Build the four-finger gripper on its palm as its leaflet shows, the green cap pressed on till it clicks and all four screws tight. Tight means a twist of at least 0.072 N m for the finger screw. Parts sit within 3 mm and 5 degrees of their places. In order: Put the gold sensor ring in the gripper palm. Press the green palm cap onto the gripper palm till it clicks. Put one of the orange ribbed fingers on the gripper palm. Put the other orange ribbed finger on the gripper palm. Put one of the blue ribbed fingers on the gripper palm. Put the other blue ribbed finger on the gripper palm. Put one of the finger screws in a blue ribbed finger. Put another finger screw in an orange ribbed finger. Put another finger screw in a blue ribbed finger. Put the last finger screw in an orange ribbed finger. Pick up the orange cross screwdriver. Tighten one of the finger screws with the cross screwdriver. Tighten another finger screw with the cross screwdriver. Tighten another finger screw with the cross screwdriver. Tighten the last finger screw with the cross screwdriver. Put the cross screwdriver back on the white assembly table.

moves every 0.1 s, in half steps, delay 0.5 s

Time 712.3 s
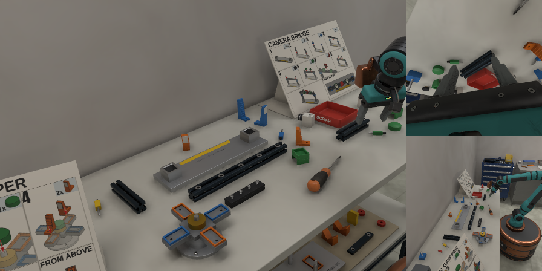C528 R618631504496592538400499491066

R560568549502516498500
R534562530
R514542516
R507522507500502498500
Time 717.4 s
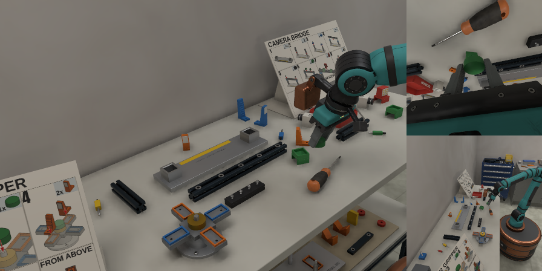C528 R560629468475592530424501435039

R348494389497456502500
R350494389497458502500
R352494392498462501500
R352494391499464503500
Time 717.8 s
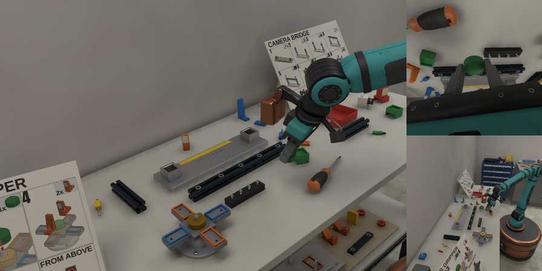C528 R536628451469592523443501418039

R357496394499466503500
R369500401499470503500
R392510419499476502500
R419522440498484502500
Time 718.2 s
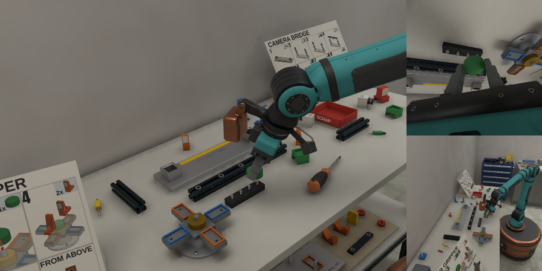C528 R513627434465593514464501407039

R448526461
R472520478
R488510490500498500500
hold
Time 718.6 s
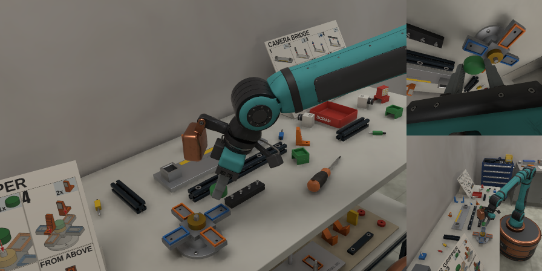C528 R491627418463592508480501402039

hold
R502498500
hold
R504500499
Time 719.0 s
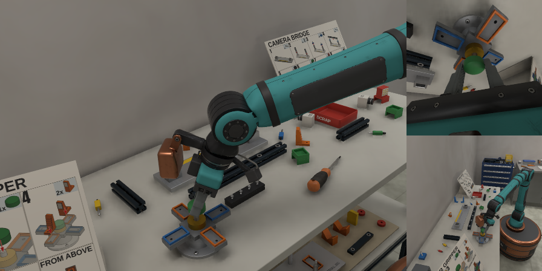C528 R483630412462592506485500401039

R504504501
R504508501
R504508501
R502508500
R502508500
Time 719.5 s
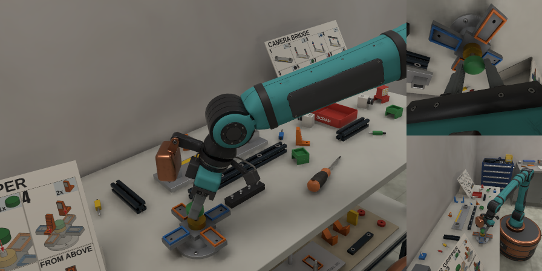C528 R482631412462592506486500401039

R502510500
R502512500
R504512499
R504512499
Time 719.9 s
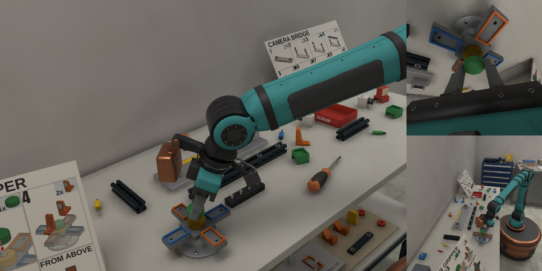C528 R483632412462592506486500401039

R502512500
R502510500
R502510500
R502510500
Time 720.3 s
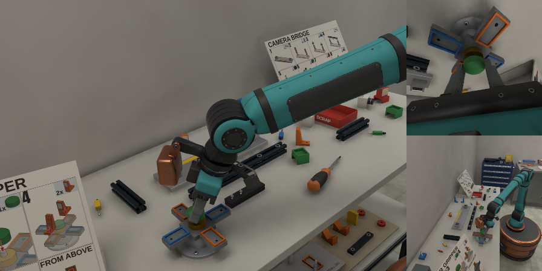C528 R482634412462592506486500401039

hold
hold
R502500500
R502492500
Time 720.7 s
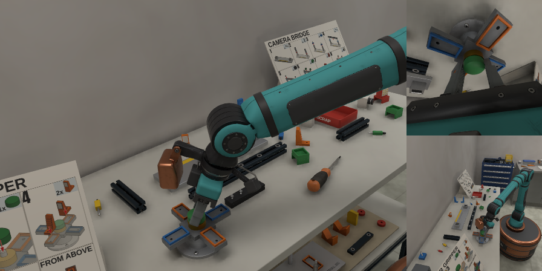C528 R483636412462592506486500401039

hold
hold
R502490500
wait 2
R502496500
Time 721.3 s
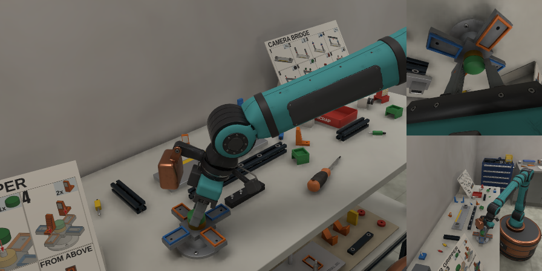C528 R483636412462592506486500401039

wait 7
R502496500500500500512
hold
hold
hold
hold
hold
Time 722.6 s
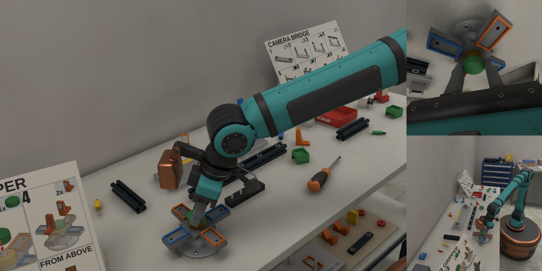C528 R482636412462592506486500401050

R504480499
R506462499
R510442499
R512432502
R511424517500506502500
R506420542500516502497
R497440587501530504500
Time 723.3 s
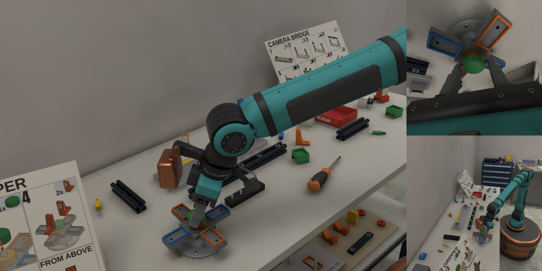C528 R483634412462592506486500401051

R488468630501544504500
R482496663503558503500
R477512679503566503500
R477518685503574503500
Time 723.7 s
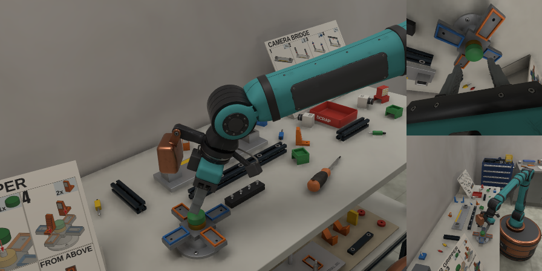C528 R484624414462592507483500401051

R478522685504578505500
R480522686505580504500
R479522687506582505500
R480522687507582505500
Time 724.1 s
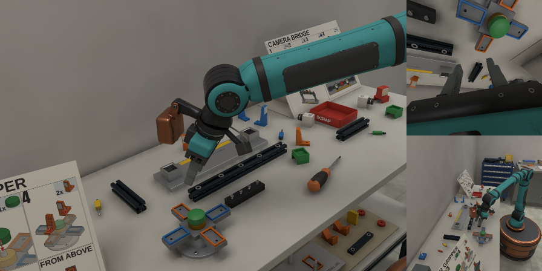C528 R481621436464592517458500409048

R480524687507580504500
R481524684506576502500
R483524680506572501500
R484528667506562500500
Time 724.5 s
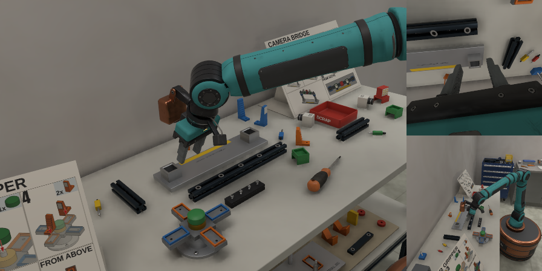C528 R477624464472591531425499434048

R486532651506552500500
R490538619504536501500
R493542586504522501500
R497532550
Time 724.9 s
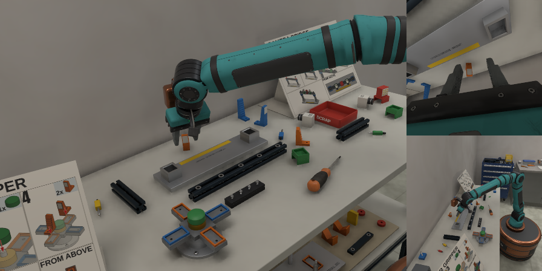C528 R474628493486590542405499470048

R500518524
hold
hold
hold
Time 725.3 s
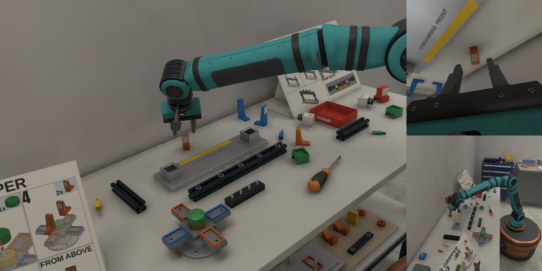C528 R472634513496589545400500493048

R501522512
R501546522
R500558528
R501550526
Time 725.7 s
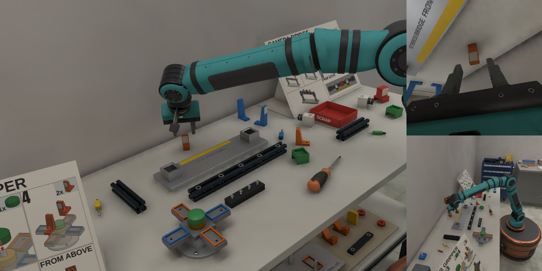C528 R471637516497589546400500495048

R501530518500500500500
hold
hold
R504498500500500500460
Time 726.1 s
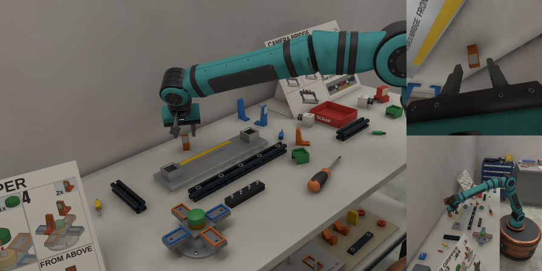C528 R471642519497589546400500495048

R504498500500500500460
R502496500500500500460
R502496500500500500477
hold
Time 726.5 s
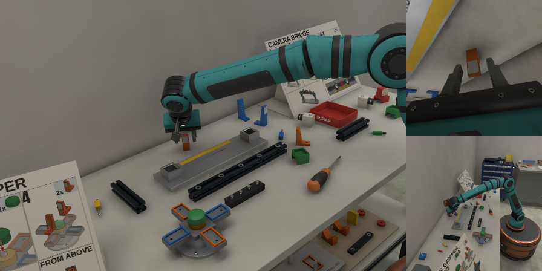C528 R471646521497589546400500495048

hold
hold
hold
hold
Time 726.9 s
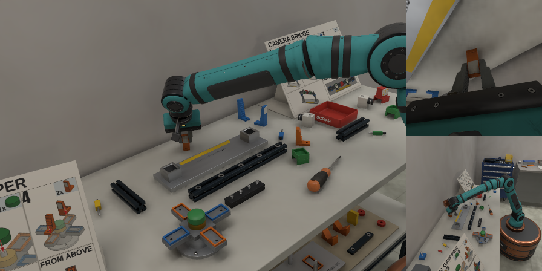C528 R471646521498589546400500495021

hold
R504486500
R504478500
R504466500
R502456498
R502430494500498500500
R503408482500494500500
R505402442500488500500
R507414396500482502500
R510442354500476500500
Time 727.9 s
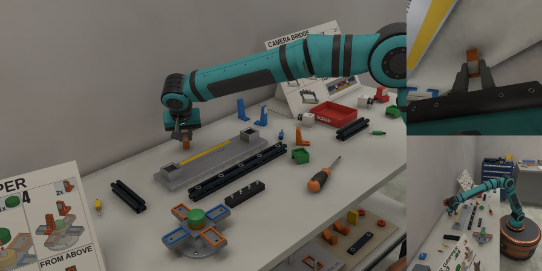C528 R471644521498589546400500495021

R510466330500472500500
R510482322500468500500
R512490317498466500500
R512494316498466500500
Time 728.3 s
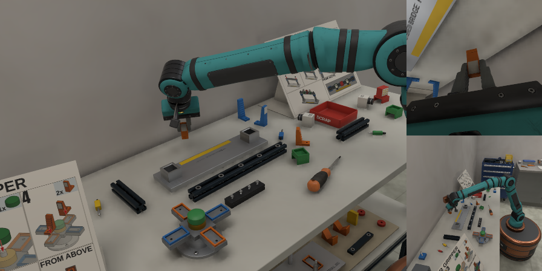C528 R471631517496589546400500491021

R511494314498466501500
R511494315497466501500
R511496314497466501500
R511496314498466499500
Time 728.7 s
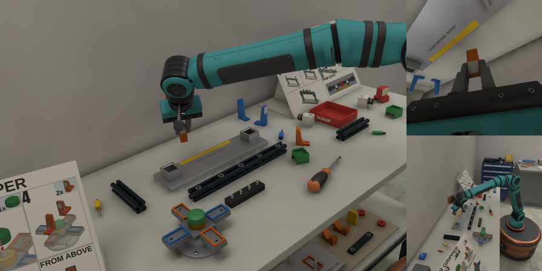C528 R472626491489588546403500476021

R512496317498468499500
R511498327498474499500
R511502344497478501500
R509518378497484501500
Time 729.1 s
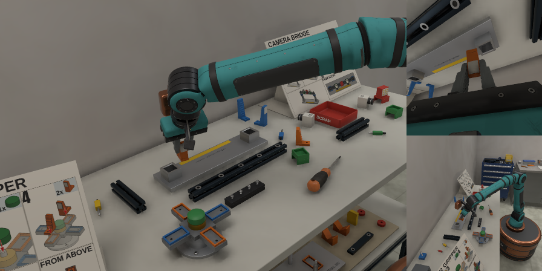C528 R474625463481588543409500459021

R507528415
R505524452500494500500
hold
hold
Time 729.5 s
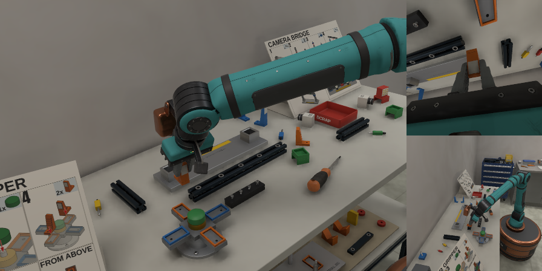C528 R475625436475588539416500445021

hold
hold
R503498500
R501502498
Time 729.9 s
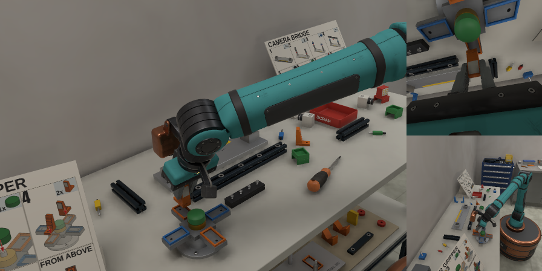C528 R476629422472589537420500440021

R501506498
R501510498
R504510498
R503508500
R503506500
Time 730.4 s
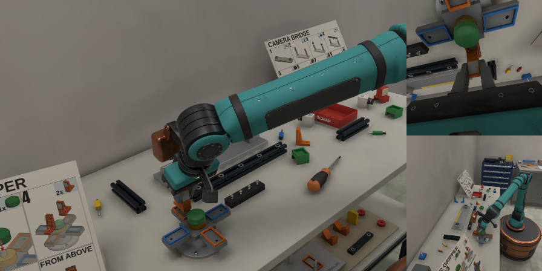C528 R476629422472589537420500440021

R503508500
R503510500
R503510500
R501508498
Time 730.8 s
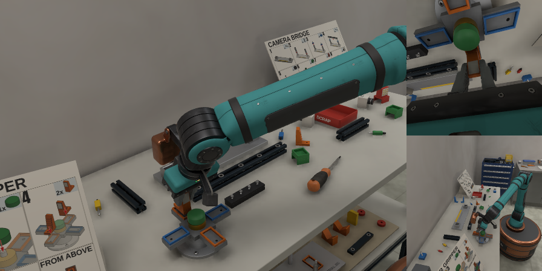C528 R476631421472589537420500440021

hold
hold
R503500500500500500512
hold
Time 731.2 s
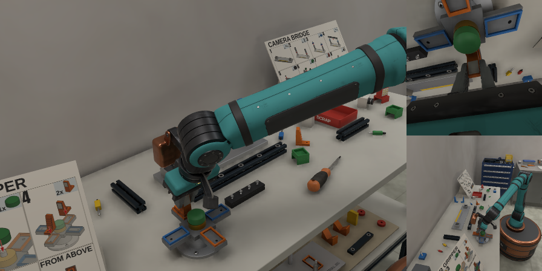C528 R476633422472589537420500440021

hold
hold
hold
hold
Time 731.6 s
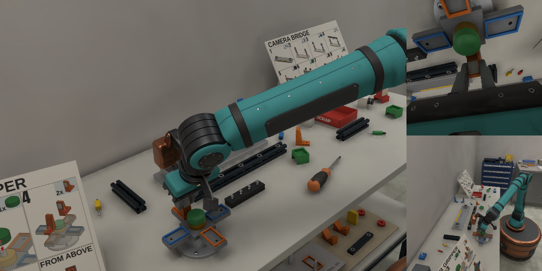C528 R476634421472588537420500440029

R504482498
R505466496
R508448493
R510434493499500502515
R522420501499498502500
R540416517500494500500
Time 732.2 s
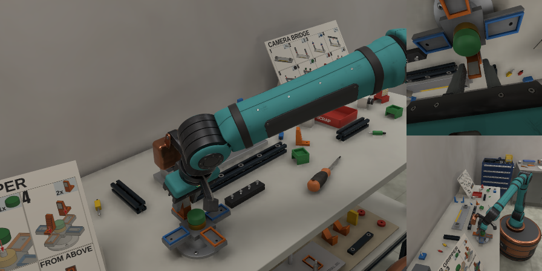C528 R476634421472589537420500440033

R570434553500488500500
R597462587500484500500
R617490613498480499500
R625508622498478499500
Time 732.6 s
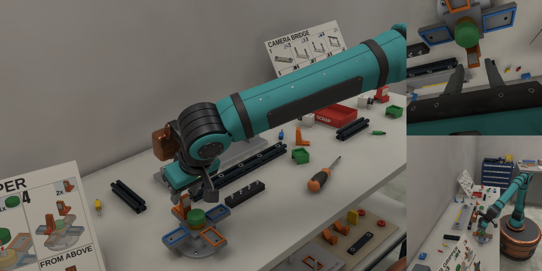C528 R477625421472589537420500440048

R627516628498474499500
R629520629499472499500
R630520630499472499500
R630520630500472500500
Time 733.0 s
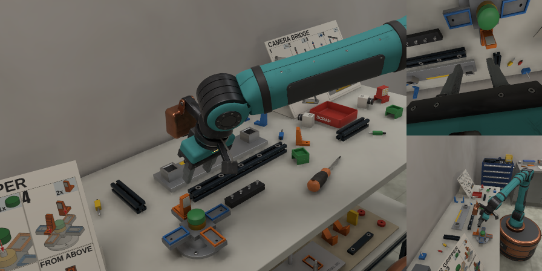C528 R489618431469589535425500434048

R630520628502470499500
R628520628502470499500
R628520627500470497500
R628520629499472498500
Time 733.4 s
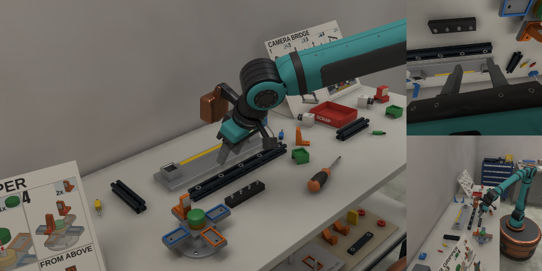C528 R508621451466589529435499424048

R629518630499472498500
R630520629501472497500
R630520630501474497500
R628522629501476497500
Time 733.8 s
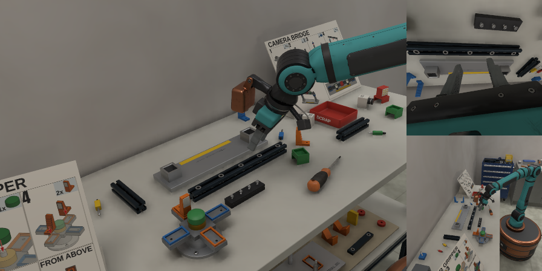C528 R528624471462590522449500414048

R618524620501480497500
R602528609501484497500
R569538586501488497500
R539544559
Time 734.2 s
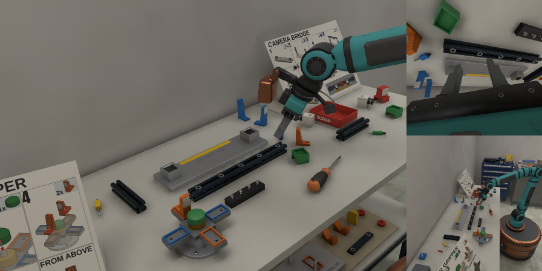C528 R547628492460590516462499407048

R517536535
R506522515
hold
hold
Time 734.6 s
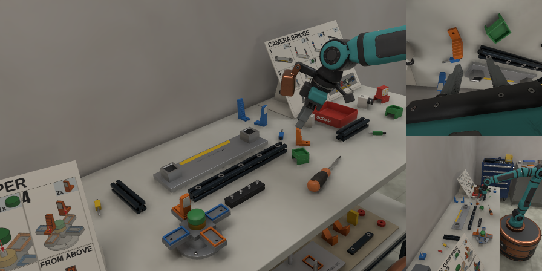C528 R564632509459590512472500404048

R500498500
hold
hold
hold
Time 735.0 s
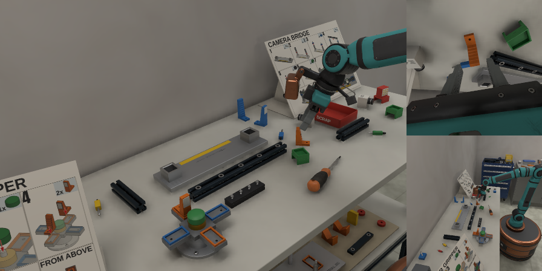C528 R566637514459591511473500404048

R499498498
hold
R499500498
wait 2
R490522503
R479544506
R475556507
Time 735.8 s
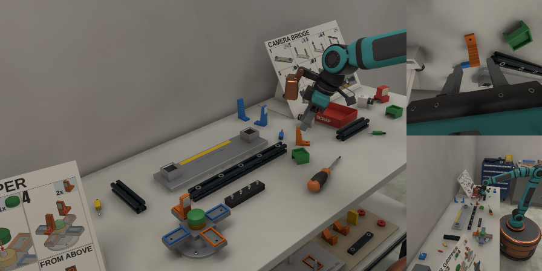C528 R565637514459591511473500404048

R477550506
R486532502
hold
hold
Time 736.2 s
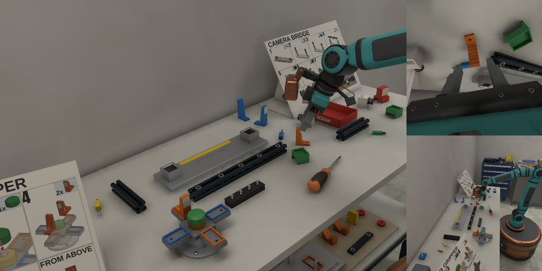C528 R565639514459591512473500404048

R501500498501502502460
R502498499501502502460
R502498499500500500462
R500496500500500500500
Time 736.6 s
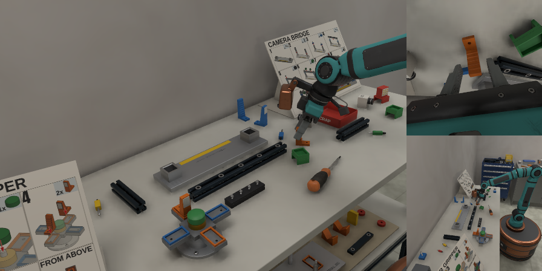C528 R561646515460591511473500404048

hold
hold
R501498498
hold
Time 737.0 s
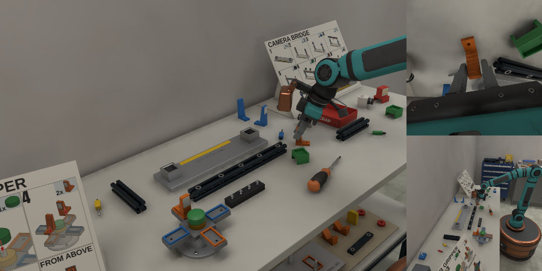C528 R561647515459590512472500404021

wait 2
R502488499
R502480499
R502468499
R501458498
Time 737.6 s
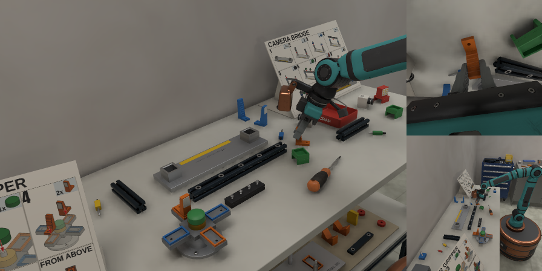C528 R561647515459591512472500404021

R498430494500502500500
R491406482500506500500
R465404445500510500500
R439420406500516500500
R416448373500520500500
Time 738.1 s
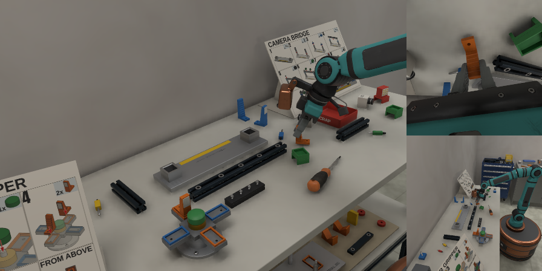C528 R561644515459591512472500404021

R405470355500522500500
R401484347499524503500
R397492343499526503500
R398494340499528503500
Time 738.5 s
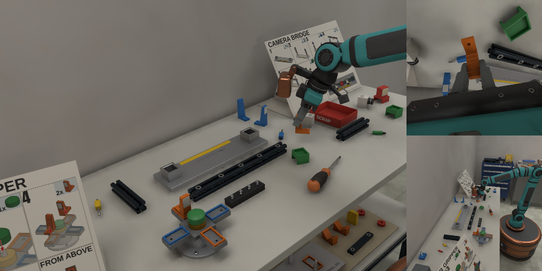C528 R558631511460591513469500405021

R397496339499528503500
R397498339498528501500
R396496341498528501500
R397496340498530501500
